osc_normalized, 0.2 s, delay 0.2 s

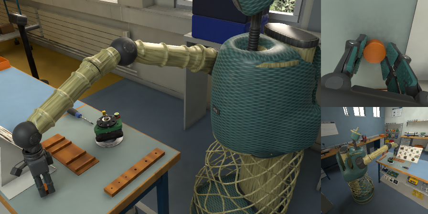R 949 101 25, 0 0 -100, 23 -97 0, 39. Base. Camera 791 950 805, -28 -80 -53, -94 35 -3

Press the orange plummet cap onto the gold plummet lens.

[0.001, -0.001, 0.056, 0.000, 0.000, 0.000, 0.47, 0.000, 0.000, 0.000]
